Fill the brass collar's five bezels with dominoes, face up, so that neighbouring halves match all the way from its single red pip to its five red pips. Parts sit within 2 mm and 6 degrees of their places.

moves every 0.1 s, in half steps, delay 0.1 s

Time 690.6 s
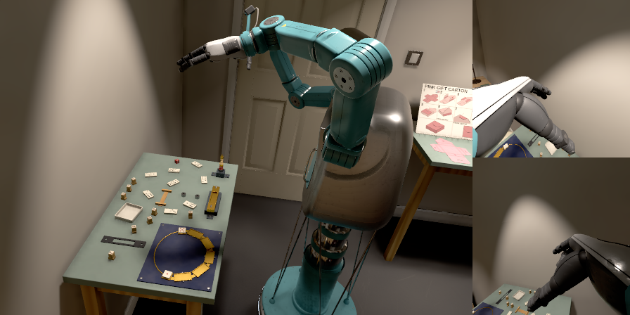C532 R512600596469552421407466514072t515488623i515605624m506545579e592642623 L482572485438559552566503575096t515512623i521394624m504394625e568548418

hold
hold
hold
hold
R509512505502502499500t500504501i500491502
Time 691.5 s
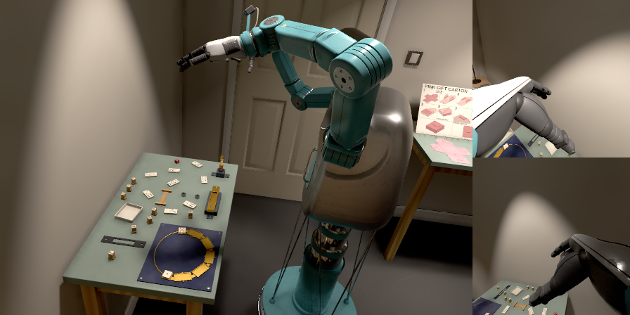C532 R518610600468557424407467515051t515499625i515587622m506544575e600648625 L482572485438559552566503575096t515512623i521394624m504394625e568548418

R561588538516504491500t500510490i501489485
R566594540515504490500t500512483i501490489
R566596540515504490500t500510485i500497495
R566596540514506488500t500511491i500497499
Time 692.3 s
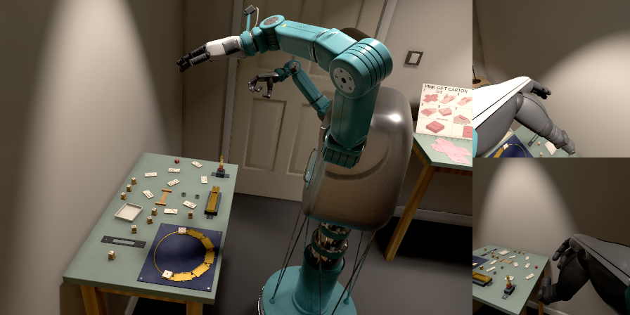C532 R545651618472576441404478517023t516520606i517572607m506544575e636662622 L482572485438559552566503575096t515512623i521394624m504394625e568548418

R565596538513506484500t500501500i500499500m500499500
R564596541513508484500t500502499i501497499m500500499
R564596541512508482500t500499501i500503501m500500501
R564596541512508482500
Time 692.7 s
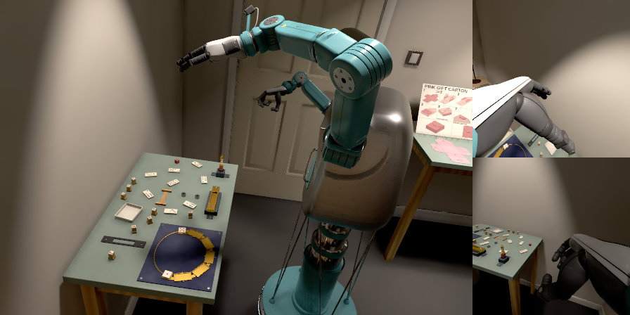C532 R558669626477583449403486520019t517523606i517569607m506543573e649666616 L482572485438559552566503575096t515512623i521394624m504394625e568548418

R563594539510508483500
R555584536508508484500
R547572531507506486500
R535554523506506489500
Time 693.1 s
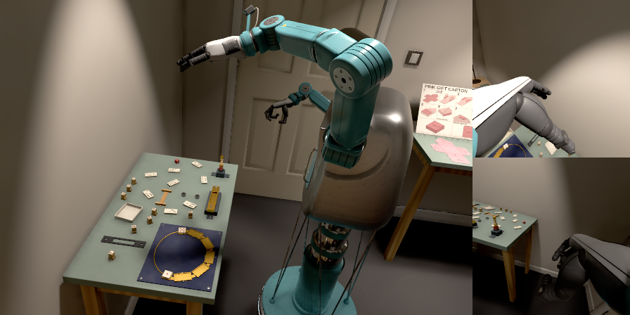C532 R572689635485589456403496526021t517522606i517572607m506543574e658667610 L482572485438559552566503575096t515512623i521394624m504394625e568548418

R526538515505504491500
R514518507
hold
hold
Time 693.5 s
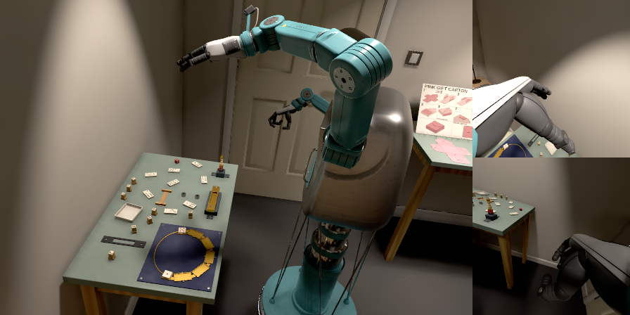C532 R575695637487590459404499527021t517522606i517572607m506543574e659667609 L482572485438559552566503575096t515512623i521394624m504394625e568548418

hold
B501501503
B503504512
B507508525
R497500499 B511513538
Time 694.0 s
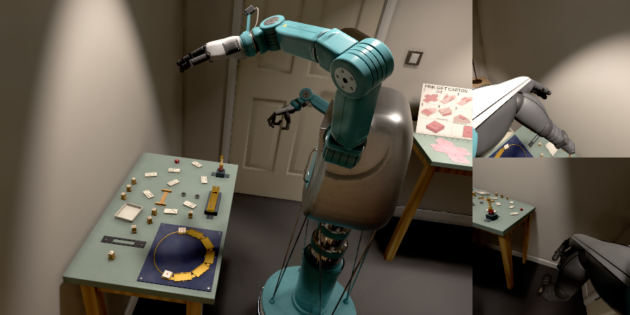C532 R568695634489590458403499524021t517522606i517572607m506543574e653667609 L481572479436559549563503578096t515512623i521394624m504394625e569548415

B514517549
B516520558
B518522566
B519524571
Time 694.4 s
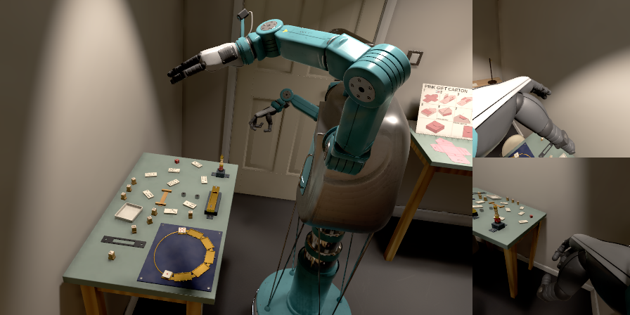C532 R542695620495590457400499509021t517522606i517572607m506543574e625667608 L478572454429559540551503586096t515512623i521394624m504394625e576548402

B520525574
B520526574
B520525572
B518523567
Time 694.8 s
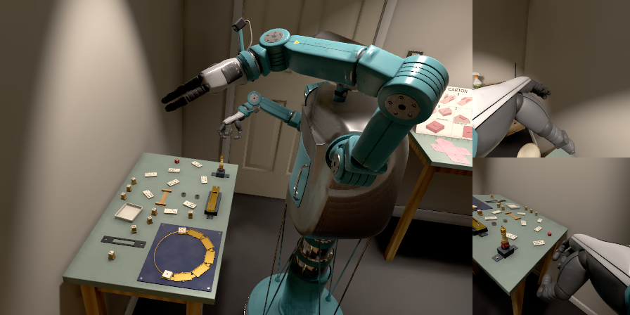C532 R505695591505590457401500487021t517522606i517572607m506543574e590667598 L481572415422559523530503595096t515512623i521394624m504394625e588548386

B516520560
B514517551
B511514541
B508510529
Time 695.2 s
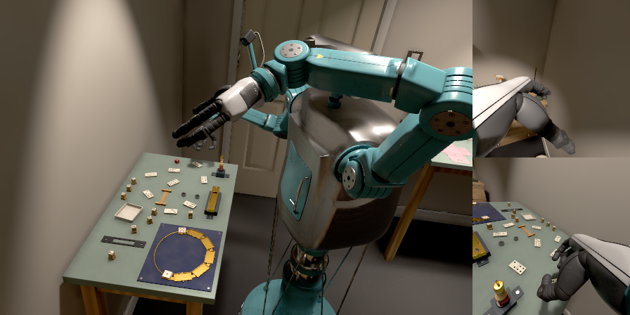C532 R482695564513590459405500470021t517522606i517572607m506543574e566667586 L489572386419559509513502599096t515512623i521394624m504394625e598548377

B505505516
hold
hold
hold
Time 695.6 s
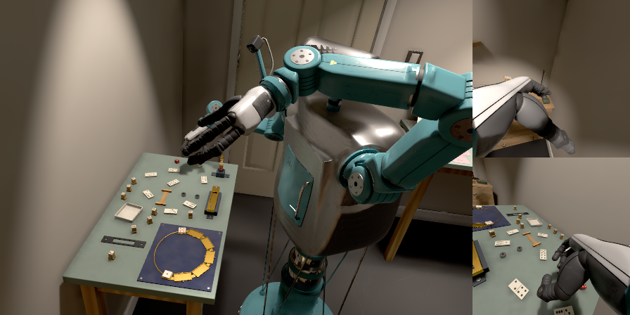C532 R478695557514590459406500466021t517522606i517572607m506543574e562667584 L492572379419559506509503600096t515512623i521394624m504394625e600548376

hold
hold
hold
hold
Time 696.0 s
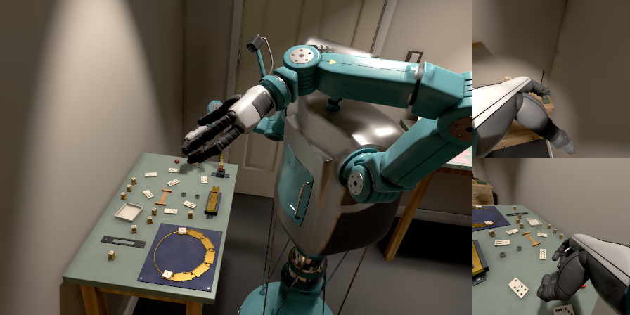C532 R478695557514590459406499466021t517522606i517572607m506543574e562667584 L492572379419559506509503600096t515512623i521394624m504394625e600548376

R506510493502496499500t499497500i499502500
R513522484503492501500
R523538476505486502500t500498500
R530548468505482502500t500499500
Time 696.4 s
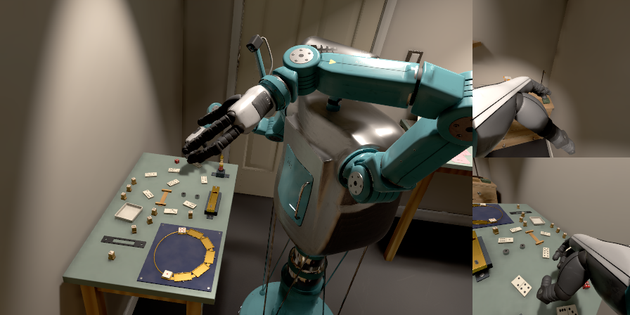C532 R481701553516591463409500459024t516520606i516574607m506543574e564668583 L492572379419559506509503600096t515512623i521394624m504394625e600548376

R531554464505480502500
R530552466505482502500
R520542475503488501500
R511530485
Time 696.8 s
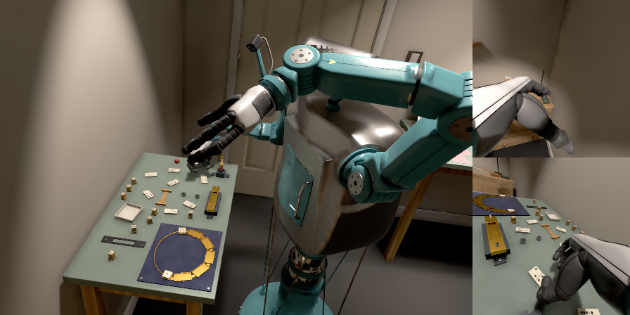C532 R487710547519593467414500449024t516519607i516574607m506543574e568671580 L492572379419559506509503600096t515512623i521394624m504394625e600548376

R506518493
hold
hold
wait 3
R499504498503500501500
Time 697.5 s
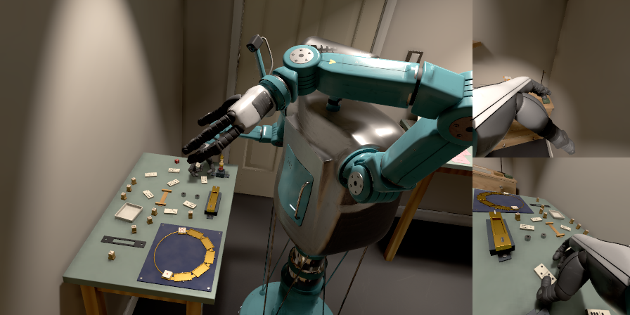C532 R487712547519592467414500449024t516519607i516574607m506543574e568672579 L492572379419559506509503600096t515512623i521394624m504394625e600548376

R498508496
R500510496
R500510496
R501512497
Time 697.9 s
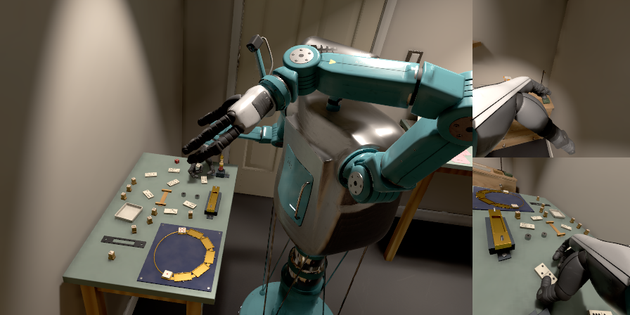C532 R487714546519593468414500449024t516519607i516574607m506543574e569672578 L492572379419559506509503600096t515512623i521394624m504394625e600548376

R501512497
R503510497
R502510495
R502510495
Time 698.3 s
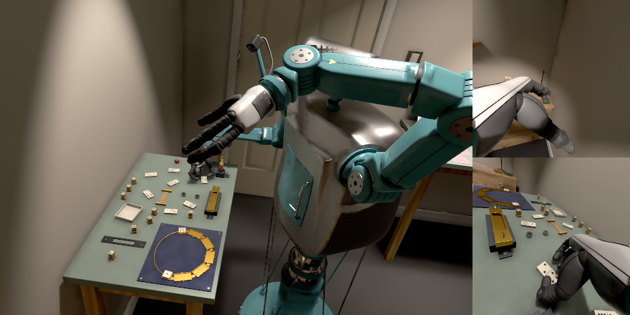C532 R488716546519593468414500449024t516519607i516574607m506543574e569673578 L492572379419559506509503600096t515512623i521394624m504394625e600548376

R503510497
R501510497
R501512497
R500510500
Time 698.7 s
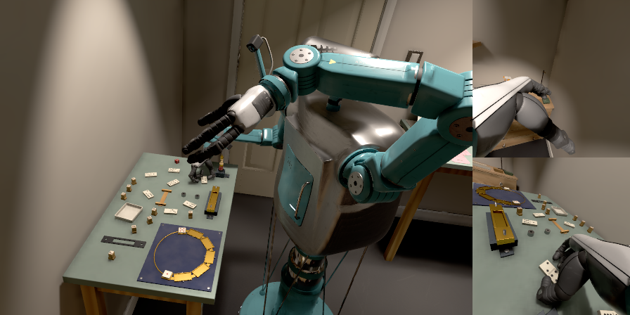C532 R488719545519593468414500449025t516519606i516574607m506543574e569673577 L492572379419559506509503600096t515512623i521394624m504394625e600548376

R500510500
R500500500
hold
hold
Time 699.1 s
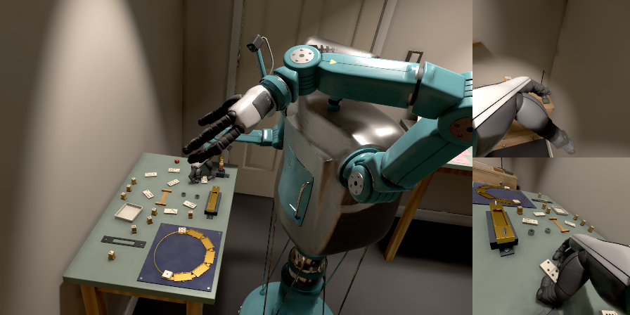C532 R488719545519593468414500449025t516519606i516574607m506543574e569673577 L492572379419559506509503600096t515512623i521394624m504394625e600548376

hold
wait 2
R501496502
R501494502
hold
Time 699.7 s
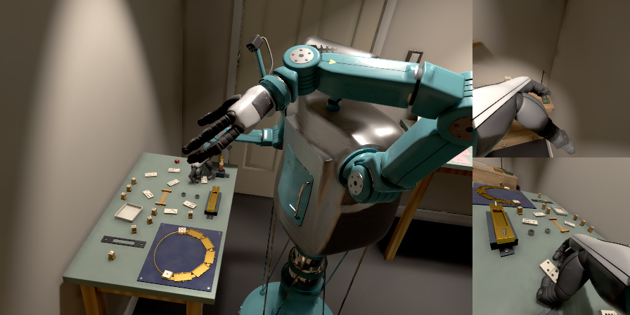C532 R488718545519593468414500449025t516519606i516574607m506543574e569673577 L492572379419559506509503600096t515512623i521394624m504394625e600548376

hold
hold
Rt501505500i501495500
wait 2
Ri500495501
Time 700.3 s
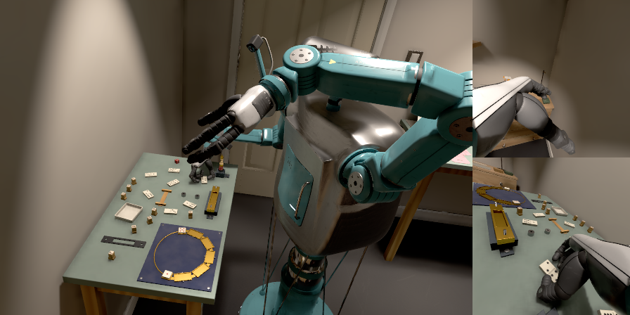C532 R488718545519593468414500449019t517523606i517570607m506543574e569673577 L492572379419559506509503600096t515512623i521394624m504394625e600548376

Rt500502500
Rt500502500i500495500
Rt500503500i501495500
Rt501503500i501495500
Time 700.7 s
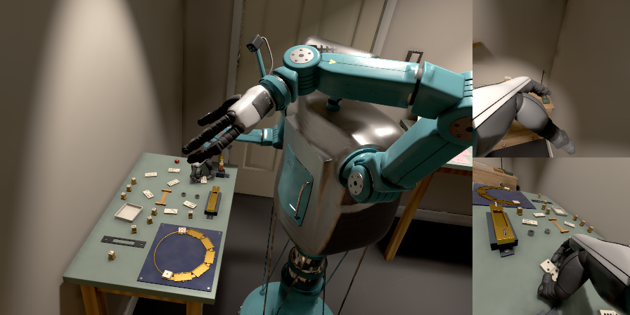C532 R488718545519593468414500449014t517526606i517565608m506543574e569673577 L492572379419559506509503600096t515512623i521394624m504394625e600548376

Rt500499500i500499500
Rt500501499i500498498m500500499
Rt499503498i500497497m500500497
Rt500503499
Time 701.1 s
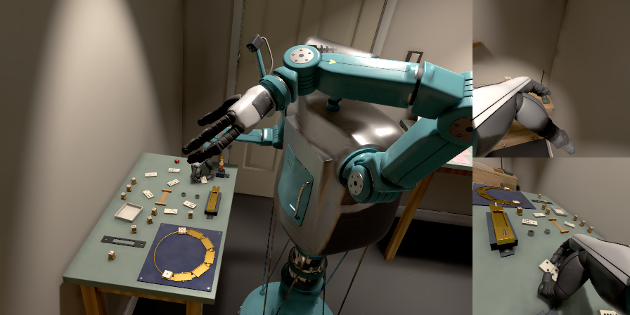C532 R488718545519593468414500449012t517526606i518563608m506543573e569673577 L492572379419559506509503600096t515512623i521394624m504394625e600548376

Rt500503499i500497499m500500497
Rm500500497
R500492500m500500497
R500480500m500500497
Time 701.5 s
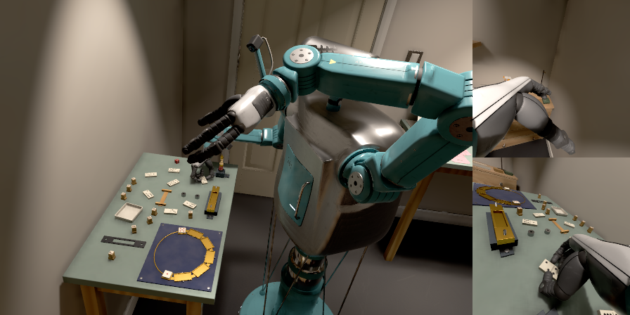C532 R488718545519593468414500449010t517528606i518563607m506543569e569673577 L492572379419559506509503600096t515512623i521394624m504394625e600548376

R500460494
R502438484m500500497
R503426460502500499500
R506428424504498498500
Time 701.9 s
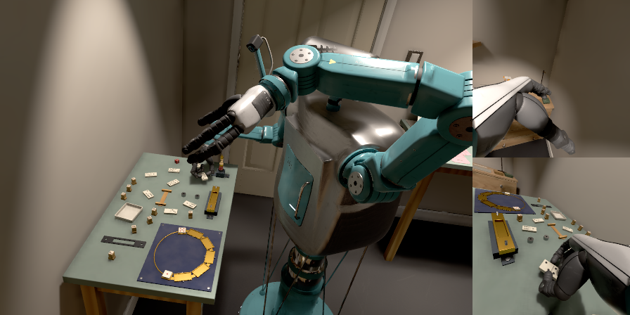C532 R488706541519593469414500449010t517528606i518563608m506543566e569671580 L492572379419559506509503600096t515512623i521394624m504394625e600548376

R509444395504496498500m500501499
R511466379503496497500e461522473
R512484370503498497500e453534454
R512492366504498498500e451538442
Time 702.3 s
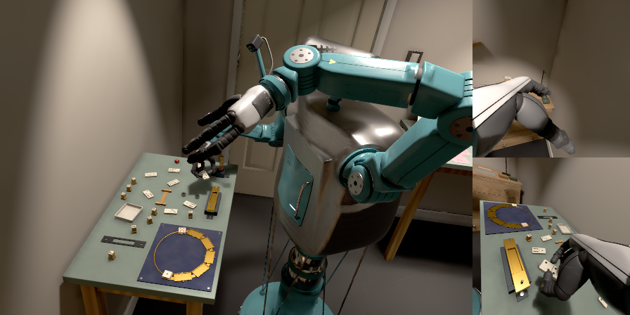C532 R491697517521594473415504447011t517528606i518563608m506544565e561675575 L492572379419559506509503600096t515512623i521394624m504394625e600548376

R513498367504496498500e448538430
R511498368504496498500e447536418
R511500368506498498500e447532407
R513500367506498498500e452526398
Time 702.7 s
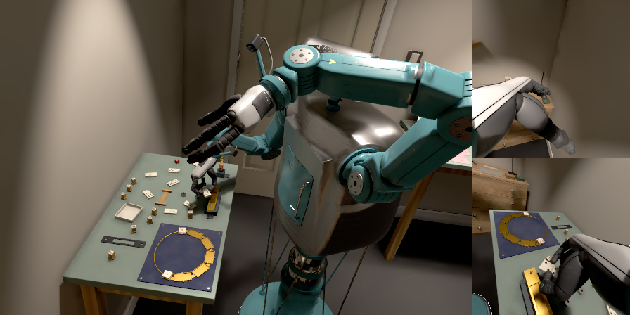C532 R493697492523594476416507446011t517528606i518563608m506544565e550682558 L492572379419559506509503600096t515512623i521394624m504394625e600548376

R514506369504498498500
R513516372504496498500
R511534390504496498500e469502435
R508552419e479498470
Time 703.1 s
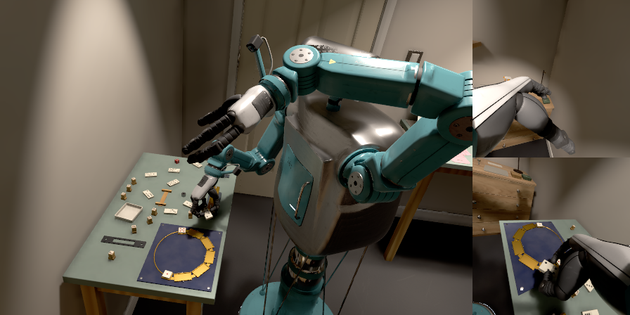C532 R497700465525595481418510444011t518528606i518563608m506544565e542685538 L492572379419559506509503600096t515512623i521394624m504394625e600548376

R505560453500500500500e493498492
R503552480
R500536496
R499522503
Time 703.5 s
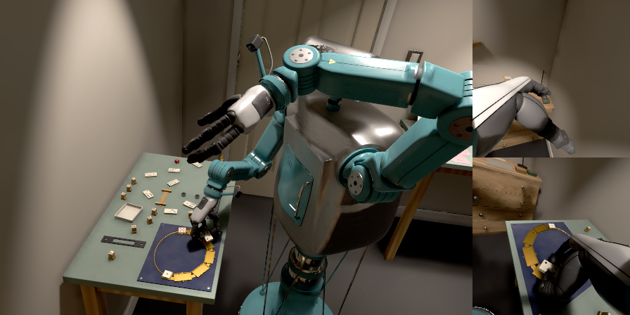C532 R498711456525595482418511444011t518528606i518563608m506544565e542685537 L492572379419559506509503600096t515512623i521394624m504394625e600548376

R499510503500500500500
hold
hold
R502508499496500500500
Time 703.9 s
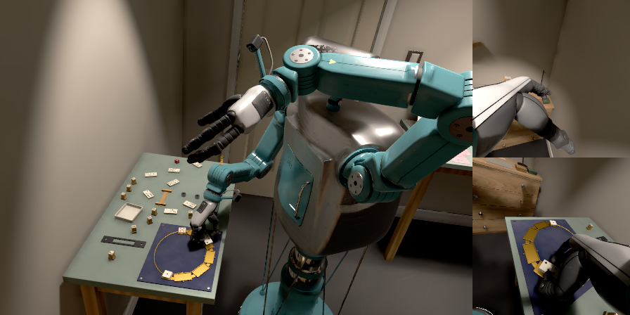C532 R497712456525595482418511444011t518528606i518563608m506544565e542685538 L492572379419559506509503600096t515512623i521394624m504394625e600548376

R504516500491500499500
R504516500
R502512499496500500500
hold
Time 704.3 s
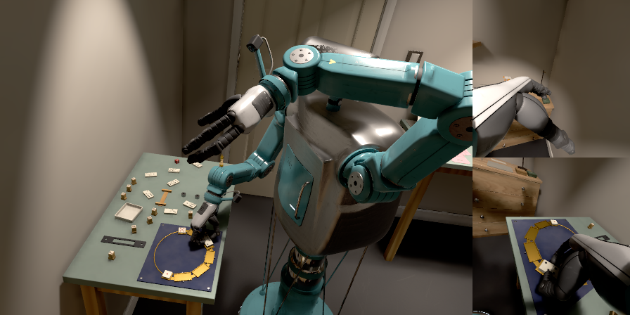C532 R498715456526594477418509444011t518528606i518563608m506544565e545686539 L492572379419559506509503600096t515512623i521394624m504394625e600548376

R500504500496500502500
R499502498494500502500
R498504496493500503500
R498504496489500505500
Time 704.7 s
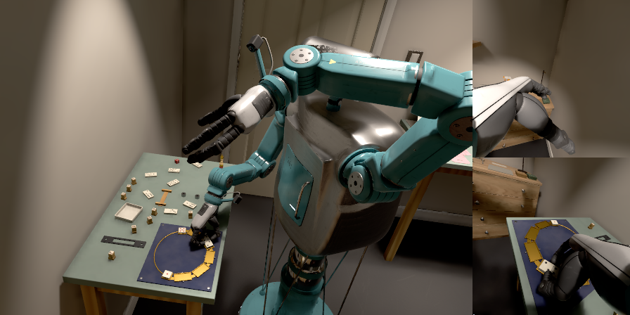C532 R498716455525593474418506443011t518528606i518563607m506544565e546686540 L492572379419559506509503600096t515512623i521394624m504394625e600548376

R500504500487500505500
R501504502487500505500
R502504504491500504500
hold
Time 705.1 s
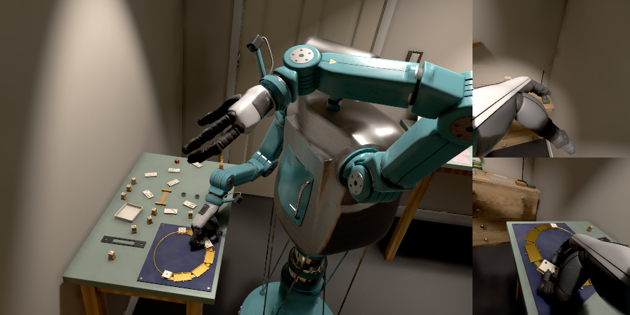C532 R498716455522592466418499443011t518528606i518563607m506544565e549686544 L492572379419559506509503600096t515512623i521394624m504394625e600548376

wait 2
Ri500498500
R500502500t499500500i500499500
Rt500499500i500501500
Rt500498500i500502500
R500500500t500497501i500503500
R500496500t500496500i500504500
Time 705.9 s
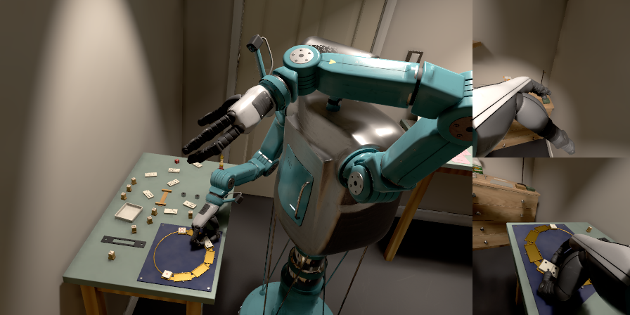C532 R498716455521591466418498443013t518526606i518565607m506544565e549686544 L492572379419559506509503600096t515512623i521394624m504394625e600548376

R499484503t499496500i499506500m500499504
R497468508m500500506
R493446516500496500500m500499507
R489426526500488500500m500500505
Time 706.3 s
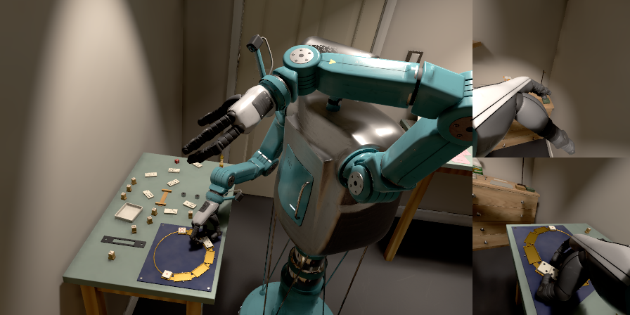C532 R498712456521591466418498443020t517523606i517570608m506544569e547686545 L492572379419559506509503600096t515512623i521394624m504394625e600548376

R485418547500470500500m500500504
R484422567501450497500
R484444584501432497500
R485466590502422499500
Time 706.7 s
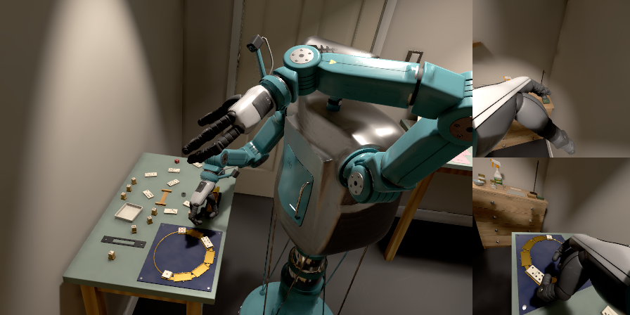C532 R495695470531592475441499419020t517522606i517571608m506544574e532677557 L492572379419559506509503600096t515512623i521394624m504394625e600548376

R486484592499416498500e442448538
R487494591499414498500e448456517
R490498593499414498500e448460504
R490500593502412499500e447456498
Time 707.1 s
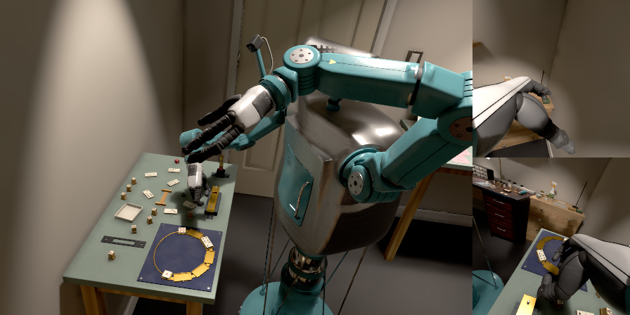C532 R493693488539592495490499400020t517522606i517571608m506544574e521667562 L492572379419559506509503600096t515512623i521394624m504394625e600548376

R492500592502412499500e441442504
R492500592502414499500e441428513
R493502594502414499500e446424515
R493500594502414499500e455426512
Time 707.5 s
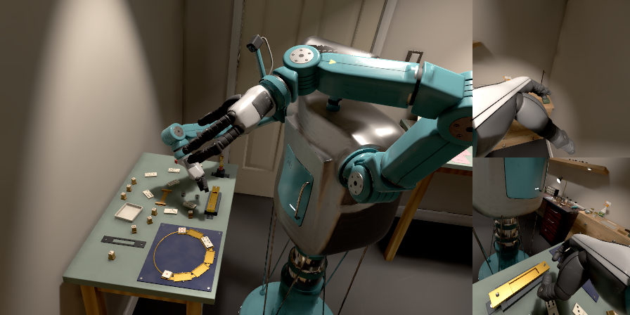C532 R491693508534592520551499414020t517522606i517571608m506544574e510653564 L492572379419559506509503600096t515512623i521394624m504394625e600548376

R493500594502414499500e464430512
R495500595500414500500e472430516
R495500595500414500500e482434520
R496500597503414501500e489434526
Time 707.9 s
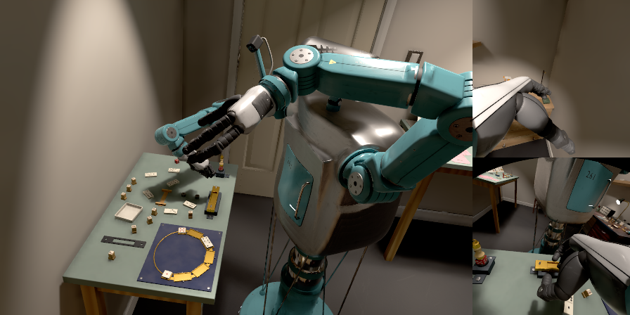C532 R489692528516592536592499460020t517522606i517571608m506544574e504639568 L492572379419559506509503600096t515512623i521394624m504394625e600548376

R496502597503414501500e498434531
R497502598502414499500e507432538
R495502599500414500500e515432543
R495508599500416500500e526440548
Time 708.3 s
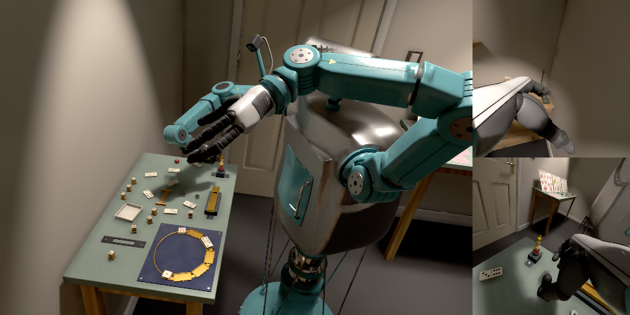C532 R487693549491592539598500521020t517522606i517571608m506544574e505625576 L492572379419559506509503600096t515512623i521394624m504394625e600548376

R492522598500420500500e538462551
R488540593500426500500
R485558575500444500500
R484566552502466499500
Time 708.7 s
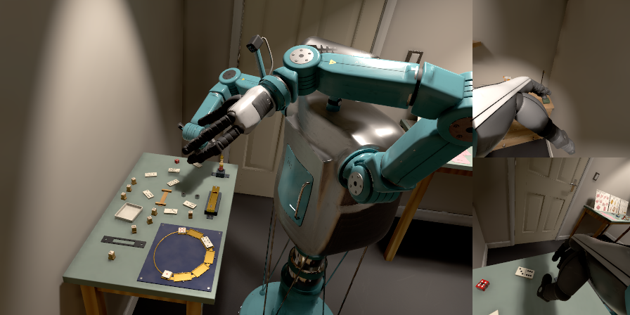C532 R483700570472592527569500572020t517522606i517571608m506544574e513621586 L492572379419559506509503600096t515512623i521394624m504394625e600548376

R485558528501484502500
R490542513501494502500
R496522506
hold
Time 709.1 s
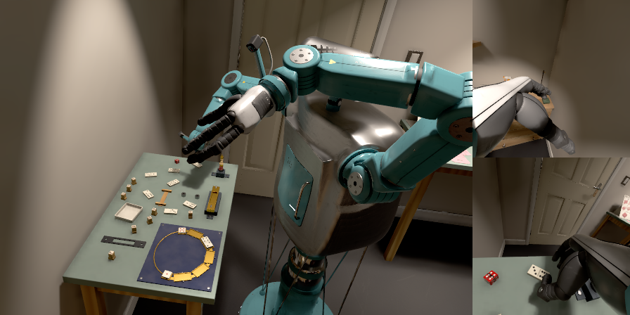C532 R481709574470592525564500577020t517522606i517571608m506544574e513624585 L492572379419559506509503600096t515512623i521394624m504394625e600548376

hold
hold
R497510503
R494522507499498498500
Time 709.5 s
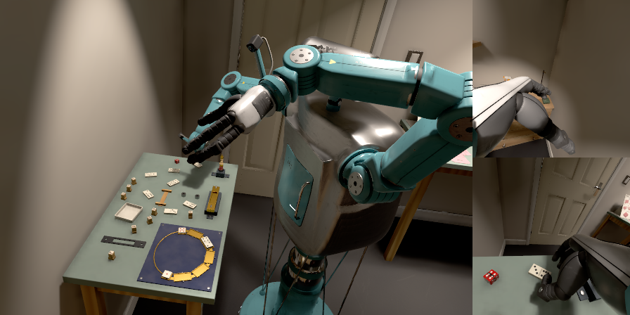C532 R481710574469592525564500577020t517522606i517571608m506544574e513624585 L492572379419559506509503600096t515512623i521394624m504394625e600548376

R491530510
R489530511
R492526507
R495520504
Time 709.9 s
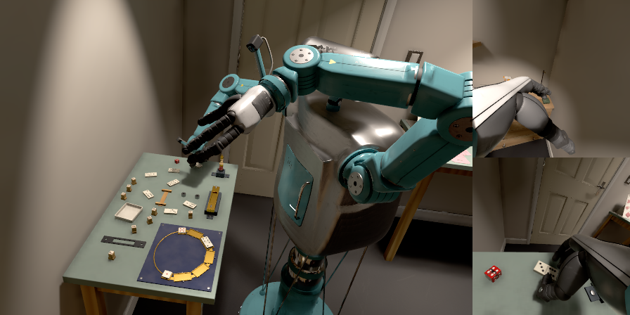C532 R479717576470592525563500577020t517522606i517571608m506544574e511627583 L492572379419559506509503600096t515512623i521394624m504394625e600548376

R497510503
hold
R500500500
hold
Rt500503500i500497500
Rt501505500i501495500
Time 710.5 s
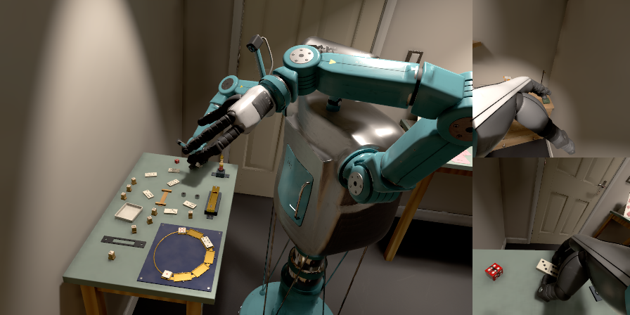C532 R478718576470592525563500577020t517522606i517571608m506544574e511627583 L492572379419559506509503600096t515512623i521394624m504394625e600548376

hold
Ri501495500
Rt500502500i500495500
Ri500495500
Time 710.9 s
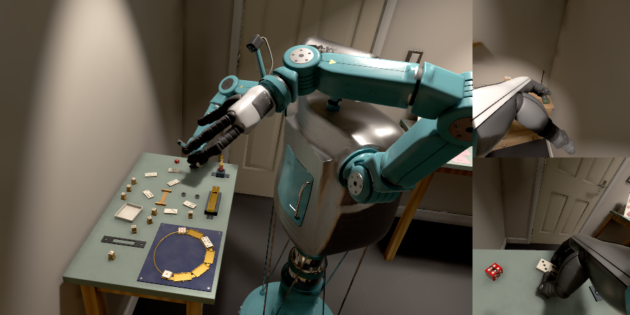C532 R478718576470592525563500577012t518527606i518565608m506544574e511627583 L492572379419559506509503600096t515512623i521394624m504394625e600548376

Rt500502500i500495500
Rt500499499i500499499
Rt500502498i501498498m500500498
Rm500500497
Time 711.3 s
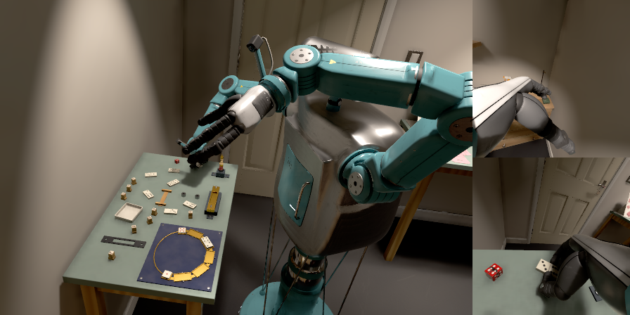C532 R478718576470592525563500577011t517528606i518563607m506544573e511627583 L492572379419559506509503600096t515512623i521394624m504394625e600548376

Rt500504499i500497499m500500497
Rt500502499m500500497
R500498500t500501500i500497500m500500497
R500488500m500500497
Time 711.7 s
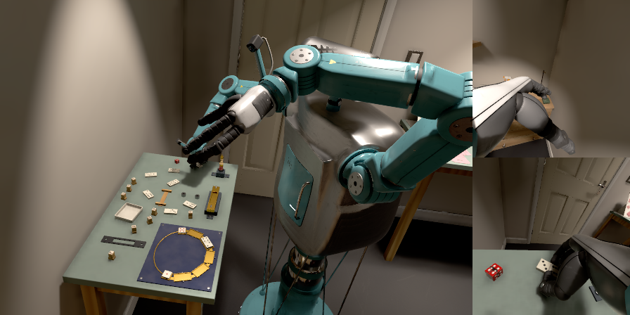C532 R478718576470592525563500577010t518529606i518563608m506544570e511627583 L492572379419559506509503600096t515512623i521394624m504394625e600548376

R500472500
R501452493500506500500i501497498
R501436482500518500500
R502436456498540501500e481478484
